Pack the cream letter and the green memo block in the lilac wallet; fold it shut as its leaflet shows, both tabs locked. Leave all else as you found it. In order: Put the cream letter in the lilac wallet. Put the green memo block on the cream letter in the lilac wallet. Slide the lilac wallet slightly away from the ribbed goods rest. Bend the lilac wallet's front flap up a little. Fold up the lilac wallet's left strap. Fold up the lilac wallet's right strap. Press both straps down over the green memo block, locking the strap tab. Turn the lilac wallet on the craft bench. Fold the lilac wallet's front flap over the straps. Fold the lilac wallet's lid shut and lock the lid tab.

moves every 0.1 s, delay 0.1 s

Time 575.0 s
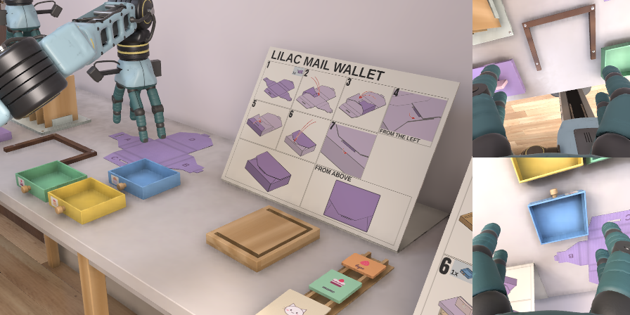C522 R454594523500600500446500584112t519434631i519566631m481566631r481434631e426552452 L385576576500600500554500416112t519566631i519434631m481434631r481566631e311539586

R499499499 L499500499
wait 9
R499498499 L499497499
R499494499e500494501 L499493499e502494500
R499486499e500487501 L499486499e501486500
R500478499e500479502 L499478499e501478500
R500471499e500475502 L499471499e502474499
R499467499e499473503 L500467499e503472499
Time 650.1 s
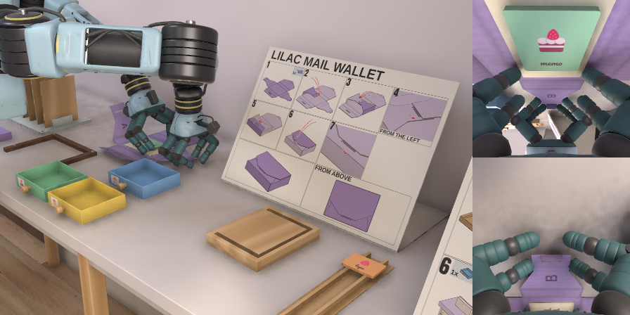C522 R477630554501600499430500429019t519483609i519518609m481527612r481473612e483550482 L458624572537585462571500570064t519541624i519460624m481459624r481540624e376545624

Rt500502498i500496497m500493497r500507497
Rt500503498i500495497m500491497r500509497
Rm500492497r500508497
R499500500499500499500t500503499i500496498m500492496r500508496
R500495499497500497500t500504499i500495499m500495496r500506496
R501490499495500495500
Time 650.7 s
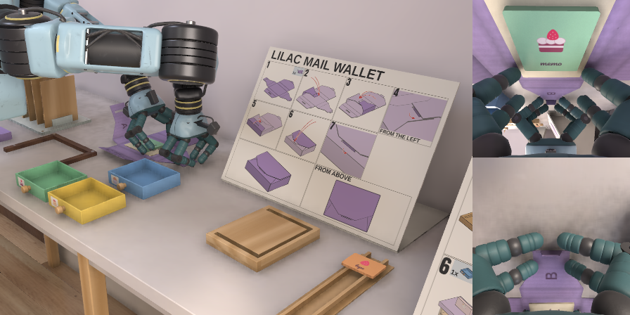C522 R477631554501600499430500429010t519486607i519512606m481522610r481477610e483550483 L458624572537585463571500570064t519540624i519460624m481459624r481540624e376545624

R500485500493500493500t500502500
R498483502491500492500i500499500
R496481504491500491500
R494481505491500491500
R493482506492500492500
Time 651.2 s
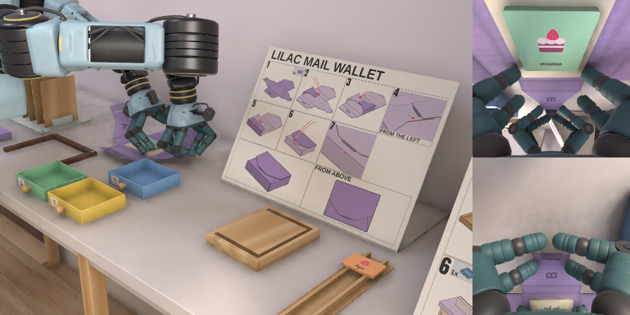C522 R477624554512599488430500429004t519489606i519509605m481523609r481477609e484548490 L458624572537585463571500570064t519540624i519460624m481459624r481540624e376545624

R492484507493500493500 Lt499500500i500500501
R492486507494500494500
R492487508495500495500
R491488508495500495500
R491489508496500496500
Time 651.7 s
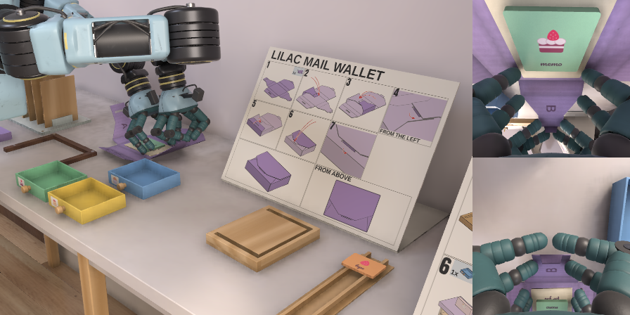C522 R474618557521595479430500429004t519489606i519509605m481523609r481478609e484545498 L458624572537585462571500571064t518540624i519460624m481459624r481540624e376545624

R492492508497500497500r500505497 Lt501500500
R493494506
R495497504
hold
R498500501
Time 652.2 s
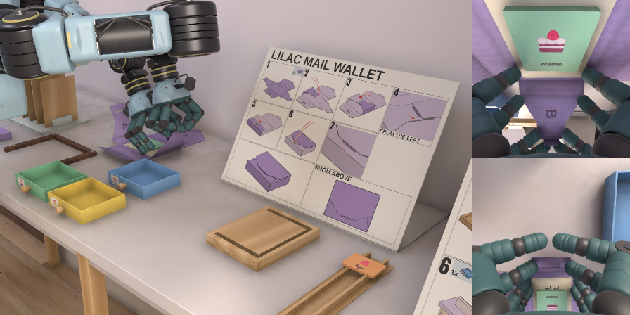C522 R472614559524594476429500429004t519489606i519509605m481522608r481477609e483544503 L458624572537585462571500570064t518540623i519460624m481459624r481540624e376545624

hold
Lt500499501
hold
hold
R501498499502500502500t500497503i500504503m500498500r500503499
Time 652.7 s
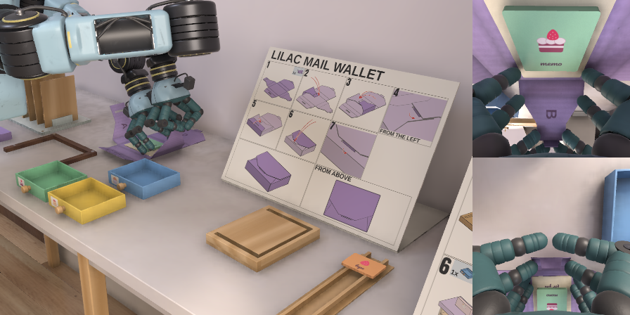C522 R472614559524594476429500429004t519489606i519509605m481522608r481477609e483544503 L458624572537585462571500570064t518540624i519460624m481459624r481540624e376545624

R503495497505500505500t500487508i500515509m500505506r500496505 Lt501500501
R510505490509500509500t500480509i500524511m500511508r500489508
R518520482512500512500t500480508i500522509m500512508r500488508e502509451
R519532481514500514500e500514449
R515534485514500515500e498515456
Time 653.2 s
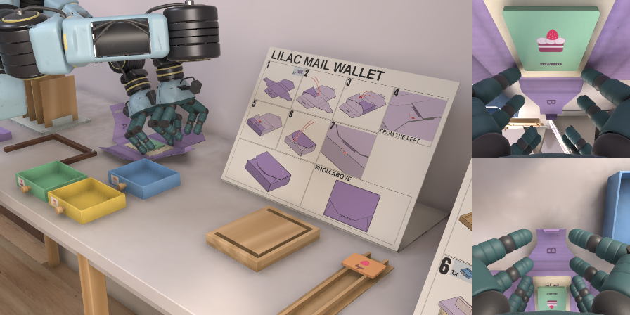C522 R475617556514598486429500429047t519468617i519531617m481532616r481468617e484546489 L458624572538585463571499570064t519540624i519460624m481459624r481540624e376545624

R508529492511500511500m500502501e497512471 Li500501502
R503523496508500507500
R500516499 Lt500499500
R499511500t500505497i500494496m500495496r500505496 Lt500499500
R499508500t500511491i500489491m500489491r500511491
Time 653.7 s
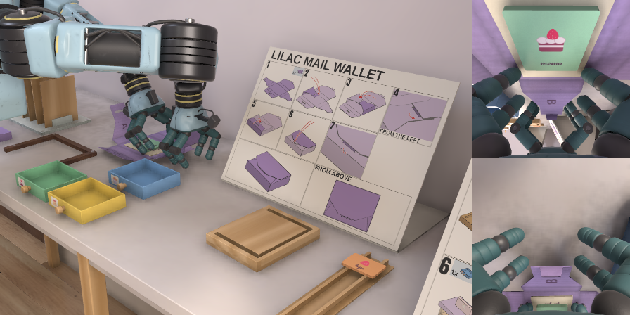C522 R478628553501600499429500429054t519465618i519535617m481535618r481466618e483550481 L458624572537585462571500570064t519540624i519460624m481459624r481540624e376545624

R499507500t500510492 Li500501501
R500505500t500509495i500491495m500491495r500509495
Rt500510498i500490498m500491498r500509498
R499497501502500502500t500502499i500498499m500499499r500501499 Lt500500499
R497491502505500505500t500503499i500495498m500495498r500505498
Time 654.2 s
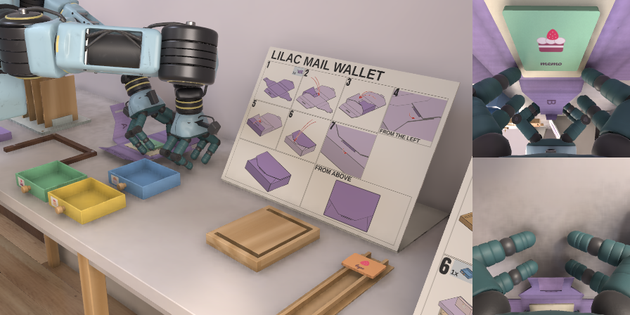C522 R478631553501600499430500429023t519481609i519520609m481521609r481480609e483551481 L458624572537585462571500570064t519540624i519460624m481459624r481540624e376545624

R495485504509500509500t500502500i500497500m500497500r500503500
R493482506512500512500t500503499i500497499m500497499r500503499
R490481509514500515500t500502501i500499501m500498501r500502501 Lt501499501
R487482512516500516500t500501500i500499500m500499500r500501500
R484485516517500517500t500502499i500496498m500496498r500504498 Li500500501
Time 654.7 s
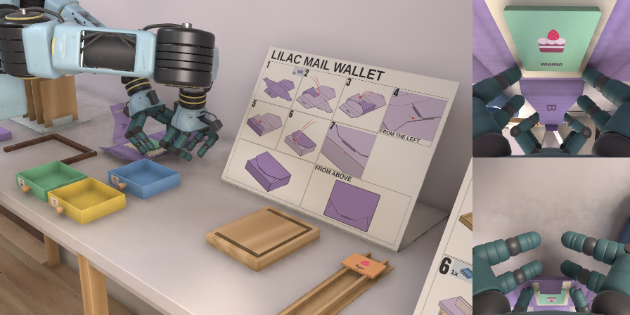C522 R475624556486598513430500429018t519483609i519517609m481517609r481483609e481551474 L458624572537585462571500570064t519541623i519460624m481459624r481540624e376545624

R482488518517500517500t500504497i500493496m500493496r500507496
R480493520517500517500t500504498
R479498521517500517500t500503499i500495498m500495498r500505498
R484500517513500513500t500498502i500503503m500503503r500497503
R491501510 L499506500500499500500t500499501
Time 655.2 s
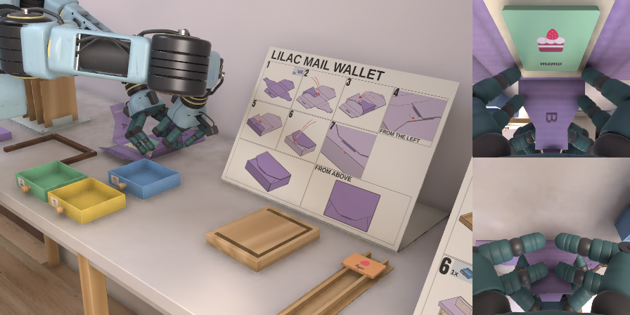C522 R467621564464586536430500429007t519488607i519510605m481511605r481489606e480553471 L458624572537585462571500570064t519540624i519460624m481459624r481540624e376545624

R496501503r500495504 L499507499503499504500
R499502499m500503502r500496503 L500507499508499508500i500501501
R500504498i500501501 L501508498512499512500
R501504499m500501501 L501509497514499514500t500499500
R501505499r500498501 L501509498515499515500
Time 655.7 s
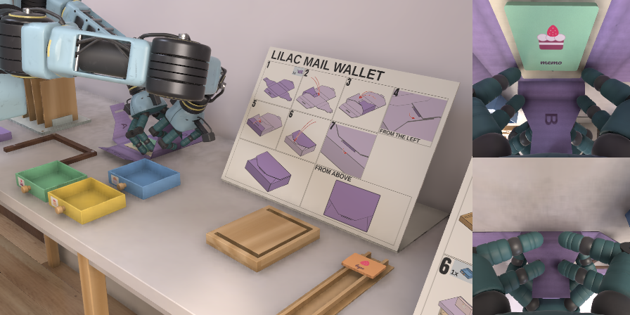C522 R466621565460583540430500429014t519485609i519515609m481515609r481484609e480554471 L459625572529591471571500571064t519540624i519460624m481459624r481540624e382542618

R501506499 L501509498515500515500
R501507498 L500509498514500514500m500501500
R502508498 L500509498513500513500
R501506499r500500501 L499508499510500509500
Rr500501500
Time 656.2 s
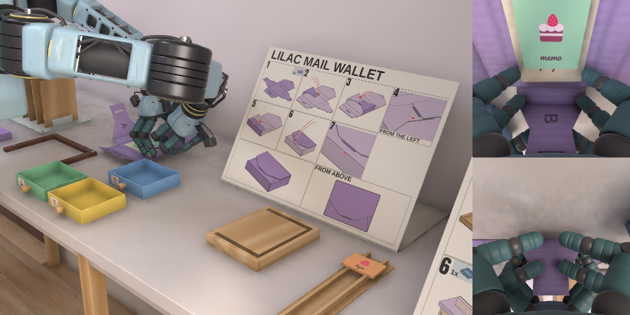C522 R467624564460583540430500429014t519485609i519515609m481516610r481484610e480554471 L459626571509599491571500571064t518540624i519460624m481460624r481540624e390542604

hold
hold
Li500501501
R499500500
R501500498499500499500r500501499
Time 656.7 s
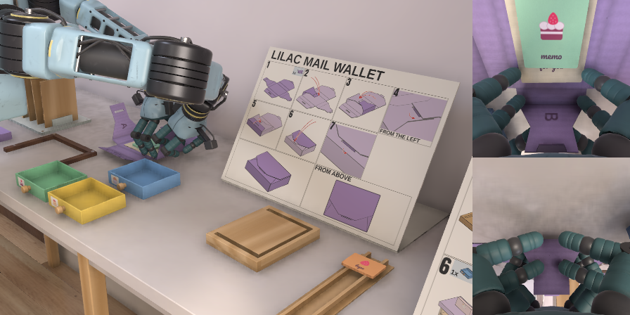C522 R467625564460583540430500429014t519485609i519515609m481516610r481484610e480555471 L459627571506600494571500571064t518540624i519460624m481460624r481540624e391542603

R505499494496500496500
R509498491494500494500 L497502501499500499500
R512497488492500492500m500499499 L497493502498500498500
R511498489493500492500e500494498 L495481503497500496500
R507498492e500495499 L494463505496500495500
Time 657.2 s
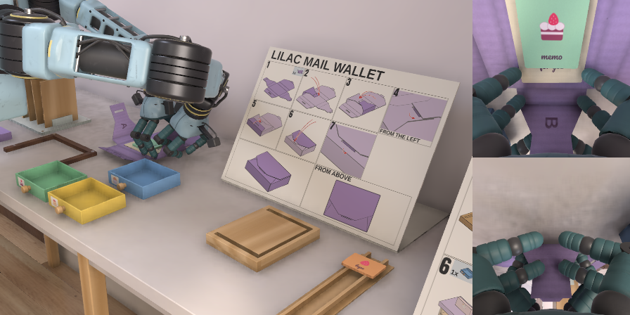C522 R470624561466588534430500429014t519485609i519515609m481515609r481485609e480553470 L459626572507600493571500571063t518539624i519460624m481460624r481540624e390540605

Re501495502 L489453509495500495500t500501500i500500499
R500499498499500499500 L482452516495500495500i500499499
L473462525495500495500
L465475534495500496500
L460487539495500496500
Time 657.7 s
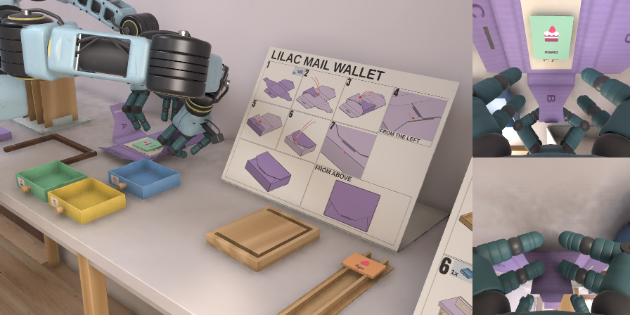C522 R472624559469590531430500429014t519485609i519515609m481515609r481485609e480552470 L453609578515598487571499571064t519540624i519460624m481460624r481540624e378529618

L457494541495500496500
L456498542496500496500
L455500542496500496500
L456503542495500497500
L456509541495500497500
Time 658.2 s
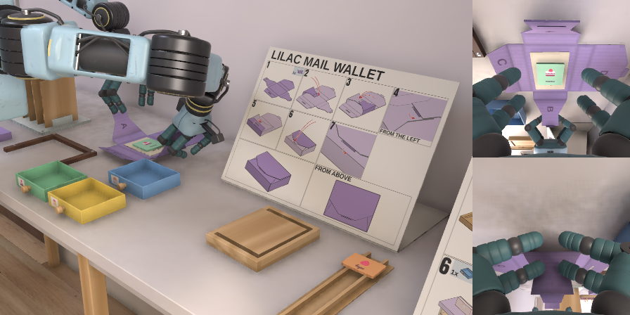C522 R472624560469590531430500429014t519485609i519515609m481515609r481485609e480552470 L436607595521596480570499571064t519540624i519460624m481460624r481540624e355527634

L460515538495500497500
L467518530496500496500
L477518521496500496500
L489515509497500497500
L498514501498500498500t500491491i500512488m500512488r500488488
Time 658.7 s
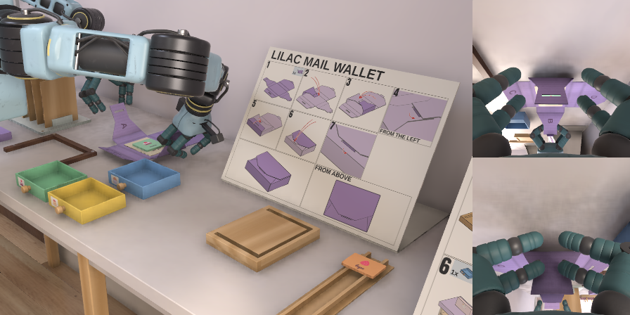C522 R472624560469590531430500429014t519485609i519515609m481515609r481485609e480552470 L423613608527593474570500571064t519540624i519460624m481460624r481540624e338534640

L504514495498500498500t500486487i500514487m500513487r500486487
L507516492498500498500t500488488m500511488r500489488
L508518491498500498500t500491493i500509493m500508493r500492493
L508519491498500498500t500492497i500508496m500508496r500492496
L508519491498500497500t500490499i500509498m500509498r500490498
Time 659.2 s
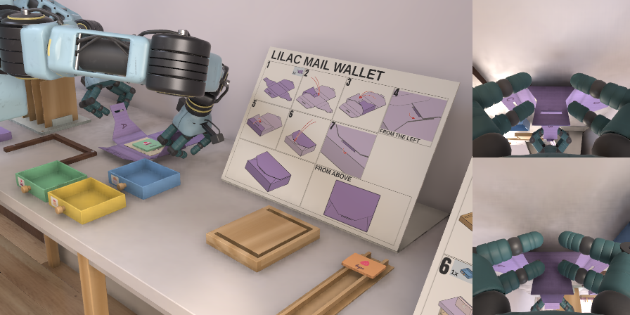C522 R472624560469590531430500429014t519485609i519515609m481515609r481485609e480552470 L425619606529591471570500571032t519524610i519475610m481475610r481525610e342538641

L506516492t500494499i500506499m500506499r500494499
L504510495499500498500t500496500i500505500m500505500r500495500
L501504497t500499499i500502499m500502499r500498499
Lt500499500i500502500m500502500r500498500
Lt500499499i500502499m500502499r500498499
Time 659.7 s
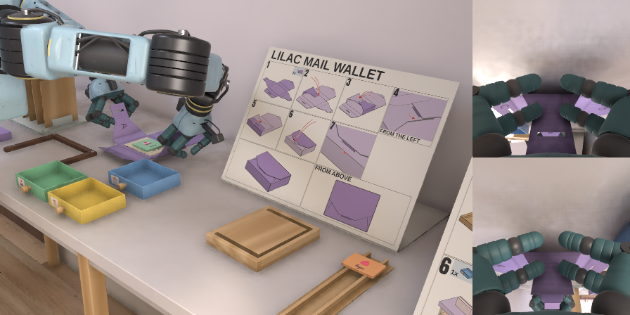C522 R472624560469590531430500429014t519485609i519515609m481515609r481485609e480552470 L427624603531590469571500571016t519516609i519483609m481483609r481516609e344541641

Lt500499500i500501500m500501500r500499500
Li500502499m500502499r500498499
Li500500501m500500501r500500501
R498499500 Li500500501m500500501
Lr500500501
R498499499
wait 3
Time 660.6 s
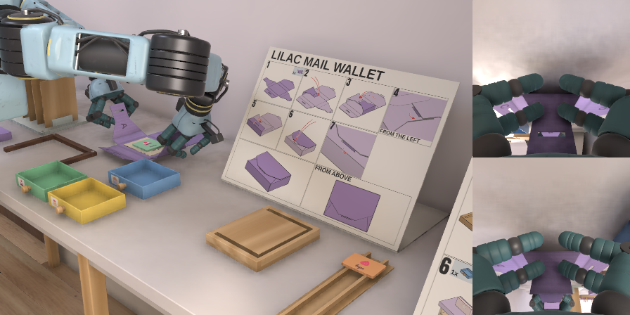C522 R471624559469590531430500429014t519485609i519515609m481515609r481485609e480552469 L427624603531590469571500571014t519515609i519485609m481485609r481515609e344541641

R493496506500500501500 L504496494499500499500
R487492511501500502500 L510492489498500498500
R483492515503500503500 L514492485497500497500
R483494515505500505500 L515495484495500495500
R484499515508500507500 L515499484493500493500
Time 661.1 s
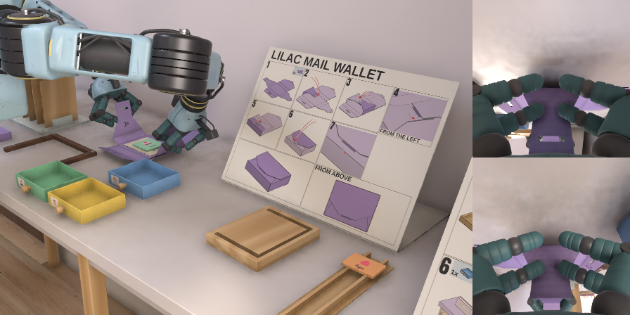C522 R467622564466588533430500429014t519485609i519515609m481515609r481485609e481552472 L431622599534588466571500571014t519515609i519485609m481485609r481515609e347541640

R485502514509500509500 L515503485491500490500
R487505512510500510500 L513507486489500489500
R490506509510500510500 L511509488489500488500
R492506507509500508500 L509510490492499491500
R493506506507501506500 L507509492
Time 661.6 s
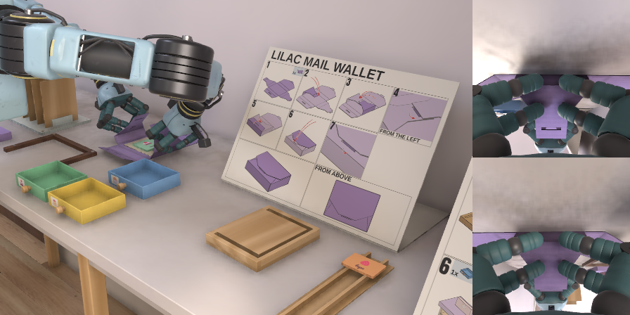C522 R462624569455578544430500429014t519485609i519515609m481515609r481485609e480555472 L438625593545577455571500571014t519515609i519485609m481485609r481515609e346551641

R492505506504501504500 L505507493500499499500
R491504507502500502500 L503504495502500502500
R491501507499500499500 L502502496504500504500
R492499506496500496500r500499501 L502500497504500504500
R493497505494500494500 L502499497504500504500
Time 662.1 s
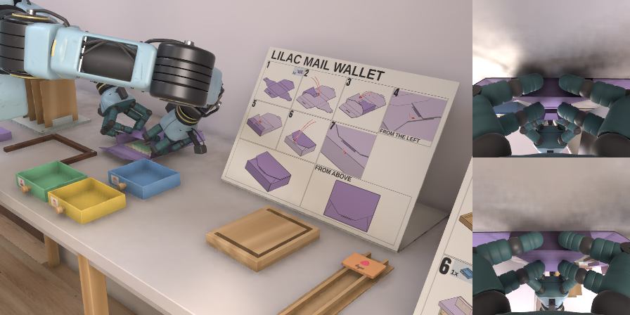C522 R459625572454576546429500429014t519485609i519515609m481515609r481485609e481556475 L439627591544579457570500571014t519515609i519485609m481485609r481515609e350550639

R495498504493500493500 L502499497503500503500
L501499498502500502500
R498499501497500497500
L499499499501500501500
hold
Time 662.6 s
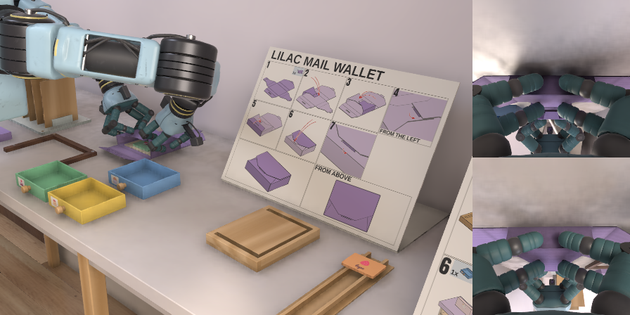C522 R458625573459581541429500429014t519485609i519515609m481515609r481485609e482555477 L440627591542581459570500571014t519515609i519485609m481485609r481515609e353548638

hold
Ri500501500
hold
Li500501499
R498500501499500498500 L500500499
R499500501496500496500
R499500501494499493500
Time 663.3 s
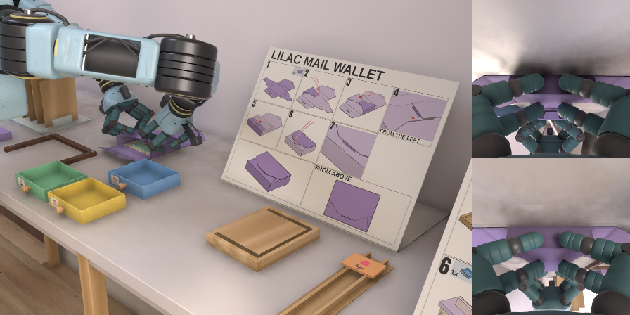C522 R458625573460583540430500429014t519485609i519515609m481515609r481485609e482555478 L440627590541582459570500571013t519515609i519485609m481485609r481515609e354548638

R500500501493499492500 Lr500501500
R499500500494499493500 Li500500501
R500500500 Lt500500501
R499500500498500498500r500501500
Lr500499500
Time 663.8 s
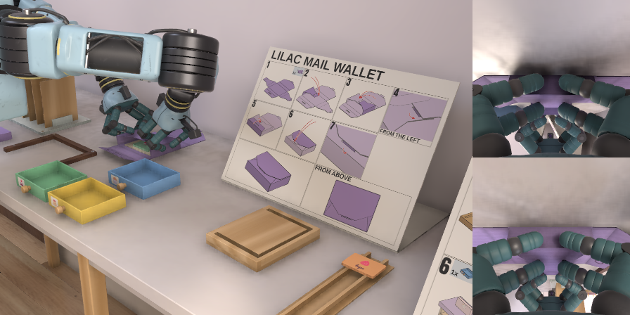C522 R458625573466588533430500428014t519485609i519515609m481515609r481485609e483553482 L440627590541582459570500571013t519515609i519485609m481485609r481516609e354548638

hold
Lt500501500
hold
Rr500499500
hold
Lr500501500
hold
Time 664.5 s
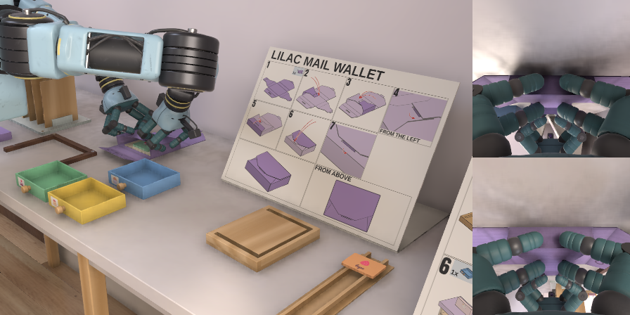C522 R458625573466588533430500428014t519485609i519515609m481515609r481485609e483553482 L440627590541582459570500571014t519515609i519485609m481485609r481515609e354548638

Li500499500
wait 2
R500500500497500496500e502493507
R500500499493500493500
R500500499490500490500 L499499499
R499500500490500490500 L499499499t500499500
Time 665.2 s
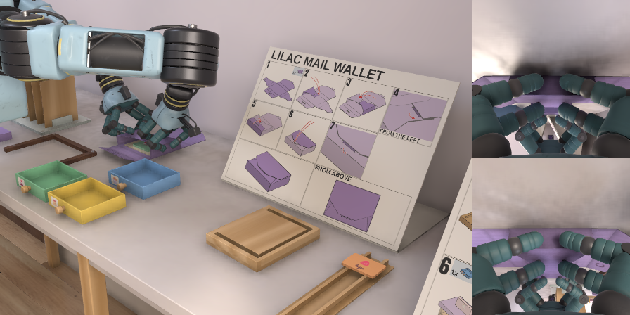C522 R459626572472592527430500428014t519485609i519516609m481515609r481485609e484551485 L440627590541582459570500571015t519516609i519484609m481485609r481515609e354548638

R499500500493500492500
hold
Rr500499501
hold
Rm500501501
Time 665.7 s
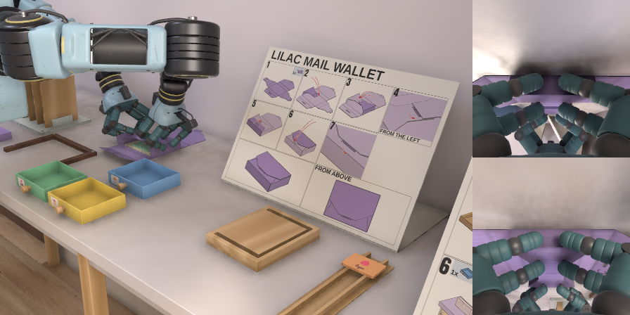C522 R459626572478595522430500428014t519485609i519516609m481515609r481485609e484550489 L440627590541582459570500571014t519515609i519484609m481485609r481515609e354548638

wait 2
R499501500
Rr500499501 L499500500500499500500
R499502499
hold
R499501499
hold
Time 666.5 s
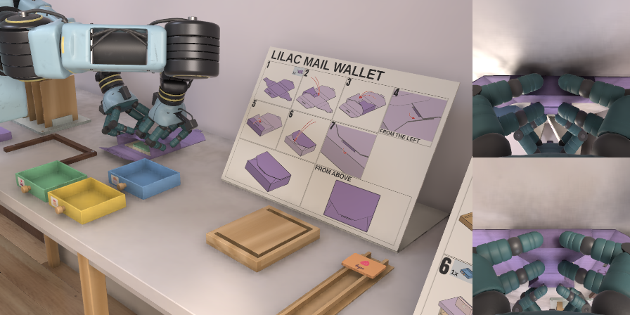C522 R459626572478595522430500428014t519485609i519516609m481515609r481485609e484550489 L440627590541582460570500572014t519515609i519484609m481485609r481515609e354548638

L500499499
R500500499 L499498499
R502495496 L497493502504500504500e504487498
R505490493m500501501 L493488505508500508500e509477495
R507485491 L491483507511500511500e510468493
R508483490r500501500 L490482508512500512500
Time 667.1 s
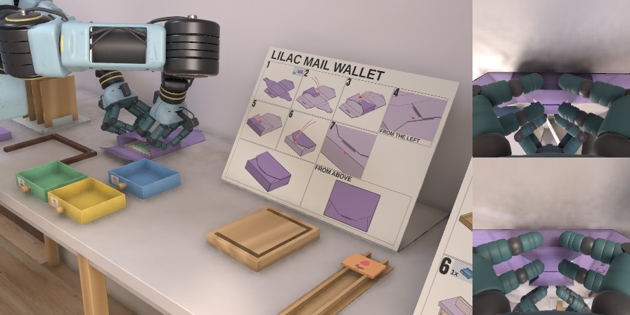C522 R460623571478595522430500428014t519485609i519516609m481515609r481484610e484549486 L439624592536587465570500572014t519515609i519484609m481485609r481515609e356542637

R509482491 L490481508512500512500
R510482490499500500500t500494500i500506500m500506499r500494499 L493482506512500513500t500506500i500495500m500494500r500505500
R517480483496500496500t500485506i500515506m500515505r500484505 L505484495512500513500t500515505i500486505m500486505r500514505
R525478474492500492500t500476517i500526520m500526520r500473520 L519486482513500513500t500524515i500474519m500474519r500526519
R532476468489500489500t500478521i500523521m500523521r500477521 L529488471513500513500t500533520i500468520m500468520r500532520
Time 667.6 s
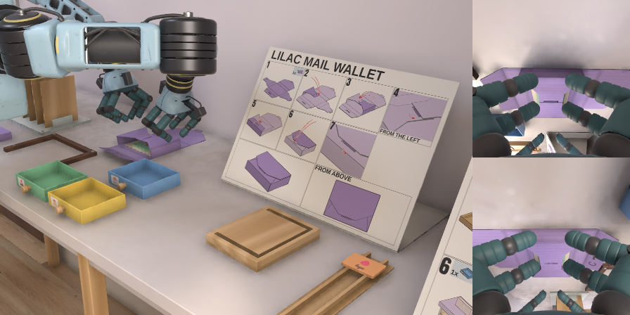C522 R466615565482597519430500428042t519470617i519529617m481529617r481471617e483546480 L438617593519596481570500572041t518529616i519472617m481472617r481528616e364532630

R534477466487500487500t500487514r500485514 L532489467513500513500t500531515i500469515m500469515r500531515
R529480470487500487500t500494506 L528491470513500513500
R522484478487500487500 L522493476512500512500t500511501i500486501m500486501r500514501
R513489487491500491500 L512495485r500508500
hold
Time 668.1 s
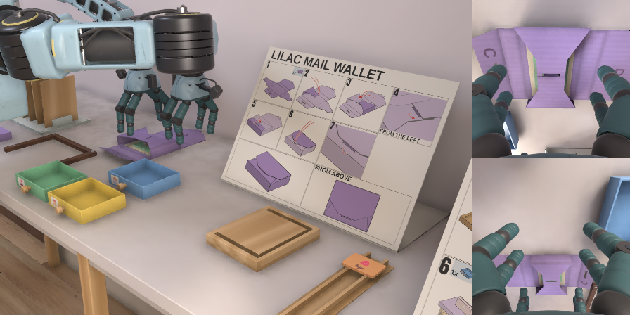C522 R478608553498600502430500428072t519455631i519544631m481544631r481456631e482543476 L449614582501600499570500572107t518562631i519439631m481439631r481561631e383531612

Li500498500m500498500
R499499500499500499500 L499499500501500500500
hold
L499500500
hold
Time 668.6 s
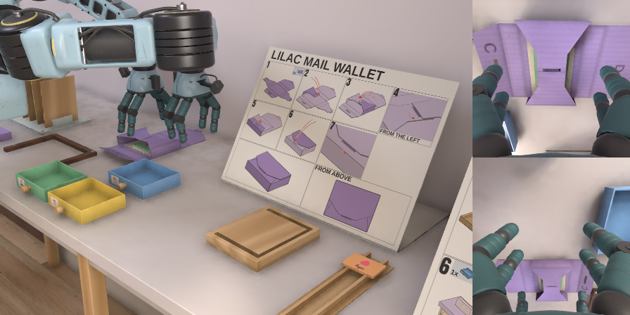C522 R479608553500600500430500429072t519455631i519544631m481544631r481456631e482543477 L450613581500600500570500572110t518563631i519437631m481437631r481563631e384531611

hold
hold
L498499501
hold
hold
L498500500
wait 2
L498512499
L499523499
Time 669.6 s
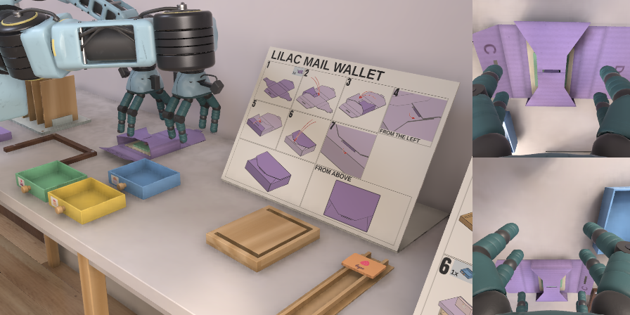C522 R479608553500600500430500428072t519455631i519544631m481544631r481456631e482543477 L449614581500600500570500572110t518563631i519437631m481437631r481563631e384531611

L499530499
L499528500
L498522500
L498516500500499499500
L499509500500492499500
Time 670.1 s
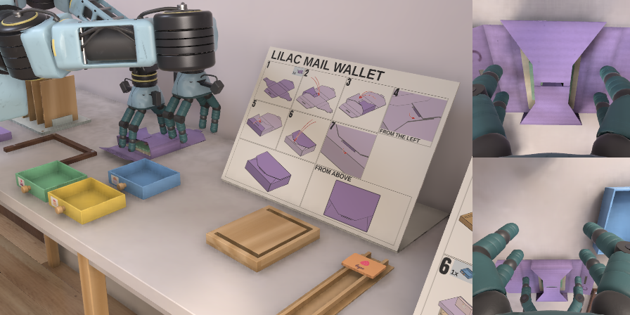C522 R479608553500600500430500428072t519455631i519544631m481544631r481456631e482543477 L449625581500600500570500572110t518563631i519437631m481437631r481563631e386537610

L500504500500485500500
L500501500500479500500
L501501500500476500500
L501501500500474500500
L501501500500474500500r500499500
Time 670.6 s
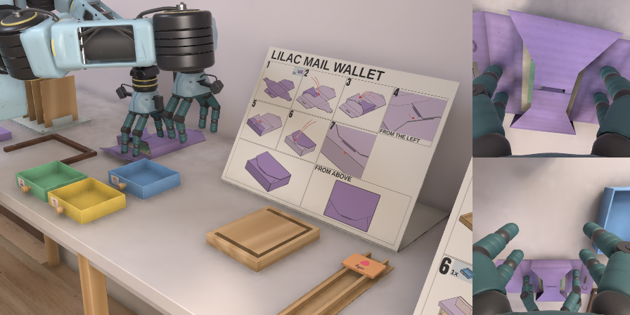C522 R479608553500600500430500428072t519455631i519544631m481544631r481456631e482543477 L450626581500600500551500586111t518563631i519436631m481436631r481563631e387537609

L501501500500474500500e501506500
L501501500500475500500m500502501
L501501501500474500500t501499501
L501501501500474500500r500500501
L501501500500474500500
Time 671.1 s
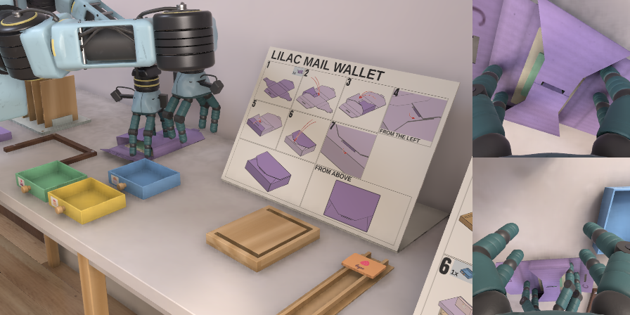C522 R479608553500600500430500428072t519455631i519544631m481544631r481456631e482543477 L451626581500600500517500599111t519564631i519436631m481436631r481563631e387538609

L501501500500474500500i500501501
L501501500500475500500m500502501e501506500
L501502501500474500500r500499500
L501502501500474500500i500501500
L501502501500474500500t500497501i500504501m500505501r500496501
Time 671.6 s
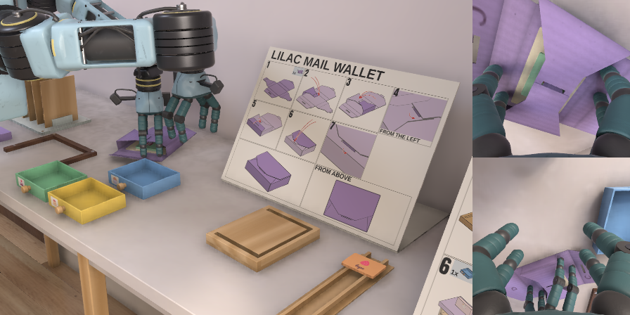C522 R479608553500600500430500428072t519455631i519544631m481544631r481456631e482543477 L452626581500600500481500598111t519563631i519437631m481436631r481563631e388539608

L501502500500474500500t500494502i500510503m500511503r500491503
L501502500500474500500t500491502i500513503m500514503r500487503
L501502501500474500500t500493502m500512503
L501503501500474500500t500495501i500508502m500509502r500491502
L501503500500474500500t500498500i500504501m500504501r500496501
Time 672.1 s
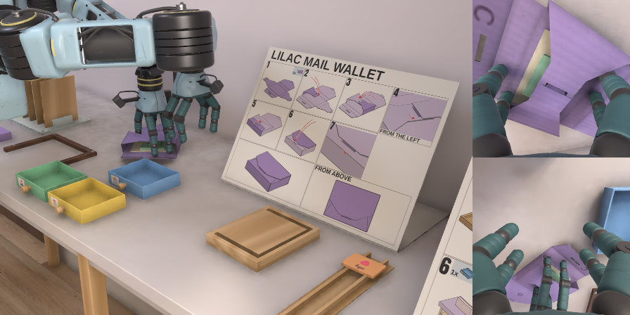C522 R479608552500600500430500428072t519455631i519544631m481544631r481456631e482543477 L453625581500600500448500585099t519559633i519443633m481443633r481557633e388538607

L500502500500476500500t500499500i500501500m500501500r500499500
L500497500500482500500t500501500i500499500m500499500r500501500
L499489501t500504499i500495499m500495499r500505499
L499477501t500503499m500496499
L499469500
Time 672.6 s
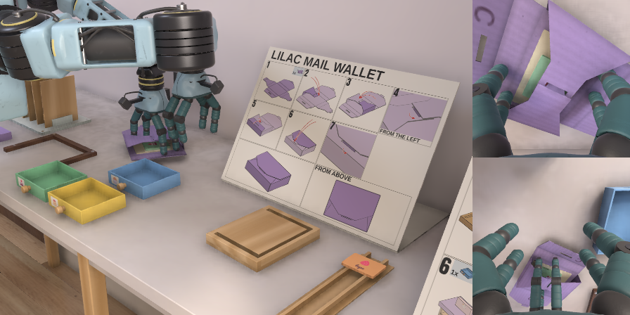C522 R479608553500600500430500428072t519455631i519544631m481544631r481456631e482543477 L453624581500600500428500569104t519561632i519441633m481440632r481559632e388535607

L498474500t500501500i500497499m500497499r500503499
Lt500501500m500498499
hold
L499499500
hold
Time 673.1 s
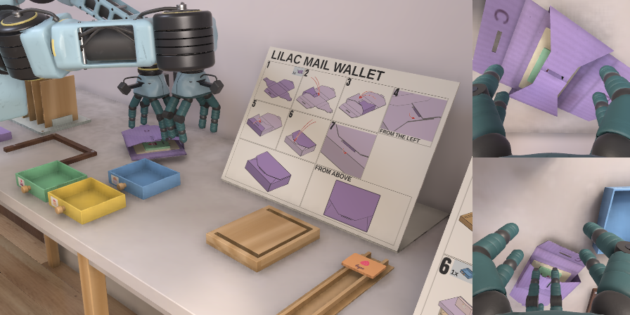C522 R479608553500600500430500428072t519455631i519544631m481544631r481456631e482543477 L453616582500600500427500569109t519563631i519438632m481437631r481563631e387532607

hold
hold
L497502500500507500500t500495500i500505500m500506501r500495500
L497505501500515500500t500489500i500511500m500512501r500489500
L496508501500521500500t500489500m500512500r500489500
L496509501500523500500t500490499i500510499m500510499r500490499
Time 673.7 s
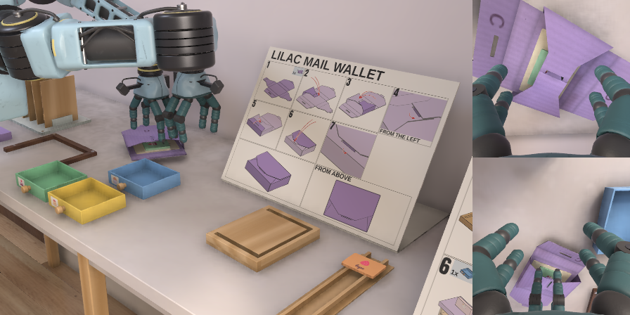C522 R479608553500600500430500428072t519455631i519544631m481544631r481456631e482543477 L453618582500600500437500578091t519553632i519446632m481446632r481554632e387533608

L497509501500523500500t500490497i500510499m500510499r500490499
L497509501500523500500t500489491i500510494m500511492r500489493
L498508500500522499500t500486486i500512488m500513487r500487487
L498508500501519499500t500494491i500506491m500506491r500494491
L498509500500513500500t500495493i500505492m500505492r500495492
